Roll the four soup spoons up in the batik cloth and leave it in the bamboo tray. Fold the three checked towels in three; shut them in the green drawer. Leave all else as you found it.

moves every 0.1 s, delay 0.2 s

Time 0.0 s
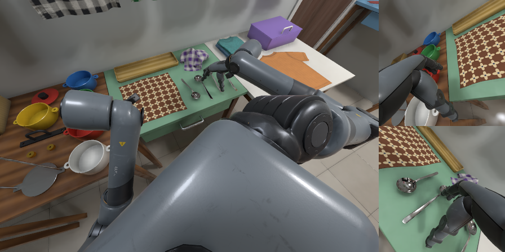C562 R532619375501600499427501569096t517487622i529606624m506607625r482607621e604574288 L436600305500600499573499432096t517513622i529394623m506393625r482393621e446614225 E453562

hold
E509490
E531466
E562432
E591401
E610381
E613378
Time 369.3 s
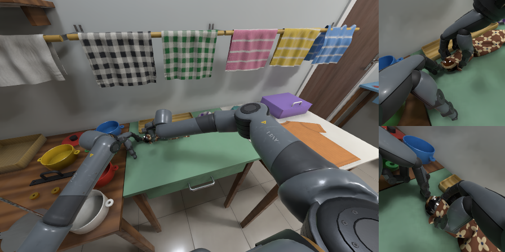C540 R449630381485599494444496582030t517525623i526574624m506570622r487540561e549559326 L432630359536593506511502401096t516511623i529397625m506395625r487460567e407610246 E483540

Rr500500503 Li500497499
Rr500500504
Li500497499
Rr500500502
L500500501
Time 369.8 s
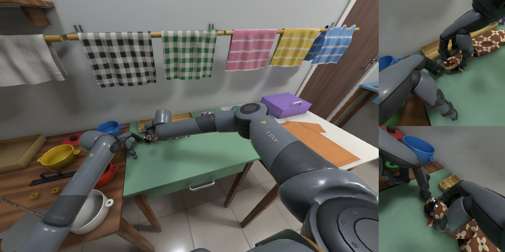C540 R449630381484599494444496583035t517520623i526574624m506570623r487541563e548559326 L432630359536593506511502401096t516511623i529396624m506395625r487460567e407610247 E483540

Rr500500501 L501500501
L503500501
L504500502
L505500502
L505501502
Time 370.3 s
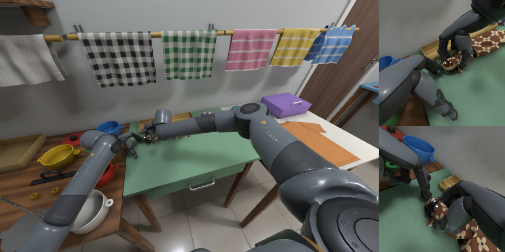C540 R449630381485599494444496583036t516520623i526573624m506570623r487541565e548559326 L432630360536593506511502401096t516511623i529396624m506395625r487460567e407610247 E483540

L506501502
L506500502
L507500502
L507501502
L507501502
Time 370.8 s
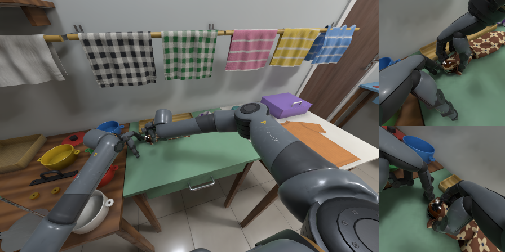C540 R449630381485599494444496582038t515517624i526573624m506570623r487541565e548559326 L435630361536593506512502401096t516511623i529395624m506395625r487460567e408610248 E483540

L507501502
R499504499 L506501501
L505501501500501499500
R499504499
hold
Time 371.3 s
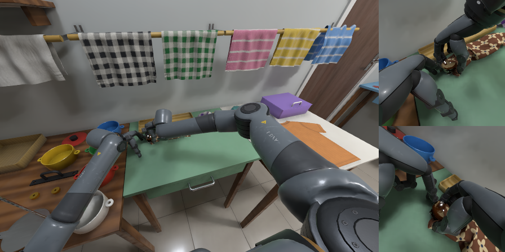C540 R449630381485599494443496582040t515515624i526573624m506571623r487541565e549559326 L437630361536593506512502401096t516511623i529395624m506395625r487460567e409610249 E483540

L503501500i500502501
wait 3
Rt502505500
Rt502503500i500502501m500503502r500500501
Rt502499500i501506501m500508502
Rt502495500i501509500m500512502r500500501 Li500503501
R499504499t502495500i501508500m500513502
Rm500513502
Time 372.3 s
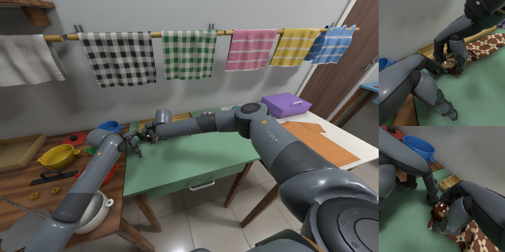C540 R449630381485599494444496582043t515514624i526576625m506572623r487541566e549559326 L437630362537593506513502401096t516511623i529395624m506395625r487460567e410610249 E483540

Rt501498500i500502500m500511501
Rt501499500m500510501
Rt501499500i500501500m500509501 Li500499500
Rt501499500i500502500m500508501
Rt500499500
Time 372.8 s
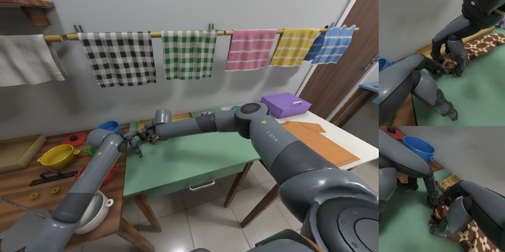C540 R449630381484599494444496582060t517508624i527584625m506584624r487541566e549559326 L438630361537593506512502401096t516511623i529397625m506395625r487460567e410610249 E483540

Li500499500
Rt499500500m500503502 Li500498499
R500503499i500501500m500504501
Rt500505500i500499500m500499501 Li500498499
R500504500t500509500i500497500m500495500r500500498
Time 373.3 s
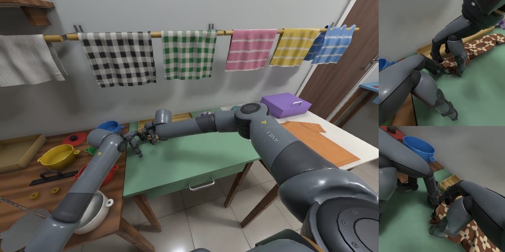C540 R449630381484599494444496582064t517507624i527586625m506589624r487541566e549559326 L438630361537593506511502401096t516511623i529397624m506395625r487460567e409610249 E483540

Rt501513500i500495500m500493500r500500497
Rt500508500i500496500
Ri500496499m500495500r500500497
Ri500497499m500495500r500500497 Li500501500
Ri500497500
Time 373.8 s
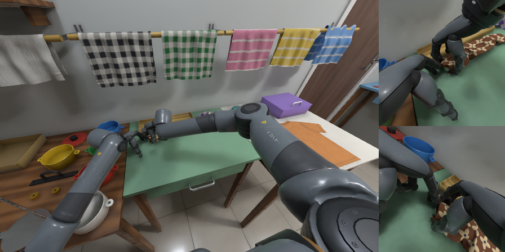C540 R449630381484599494444496582049t517518624i527582625m506585624r487541564e549559326 L438630361537593506511502401096t516511623i529394623m506395625r487460567e410610249 E483540

Rm500496500r500501498 Li500501500
Rr500501500 Li500504501
Ri500499500m500497501r500500501 Li499506502
Rr500499502 Li500503501
Rr500499502 Li500498500
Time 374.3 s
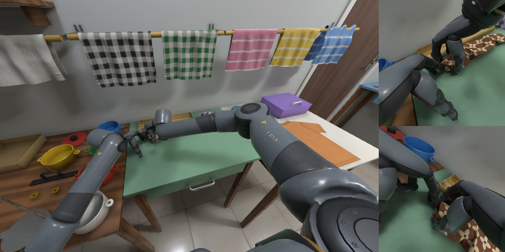C540 R449630381484599494443496582044t517518624i526578625m506581623r487541560e549559326 L438630361537593506511502401096t516511623i529396624m506395625r487460567e410610249 E483540

Rr500500502 Li500496499
Rr500500502
Rr500500502 Li500498500
Li500498500
Rt500499500
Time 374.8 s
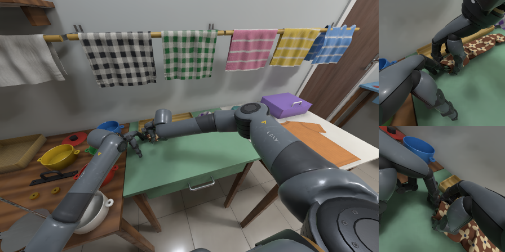C540 R449629381484599494443496582043t517519624i526577625m506580624r487541563e549559326 L438630361537593506511502401096t516511623i529397624m506395625r487460567e410610249 E483540

Rt500497500i500502500m500500501r500500501
Rt500494500i500504500m500501501r500500502
Rt500494500m500502500
hold
hold
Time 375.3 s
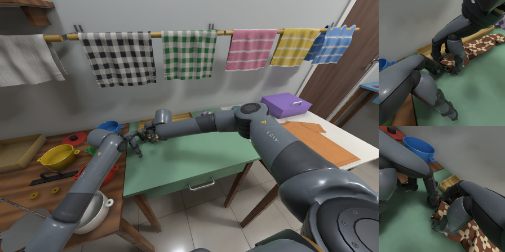C540 R449629381484599494443496582047t517516624i526579625m506580624r487541565e549559326 L438630361537593506511502401096t516511623i529396624m506395625r487460567e410610249 E483540

Rt500502500m500501501
Rt500506500i500498500m500499501r500500499
Rt500507500i500497500m500498501r500500497
hold
Rt500504499i500497500m500497500r500500497
Rt500504499i500497500m500496500r500500497
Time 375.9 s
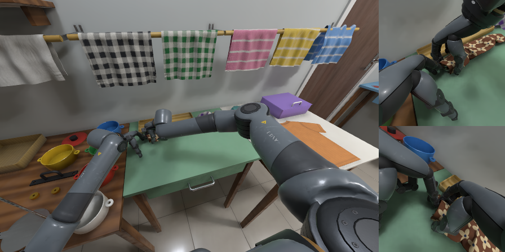C540 R449630381484599494443496582046t517517624i527579625m506580624r487541565e549559326 L438630361537593506511502401096t516511623i529396624m506395625r487460567e410610249 E483540

Ri500497500r500500497
Rr500501498
Rt500501500
Rt500500501r500500501
Rr500499502 L501500500
